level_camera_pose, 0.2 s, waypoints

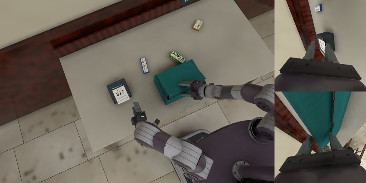R 192 1207 406, -71 63 32, 28 66 -69, 56. L -79 1234 313, -28 34 90, -23 88 -41, 34. Base. Camera 2119, -5 95 31, 100 6 0
R548802351429563532528566431056 L480808328472534590477588459034 B500500500

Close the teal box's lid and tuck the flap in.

R548802350433570524531556424073 L472810327465539585503591460034
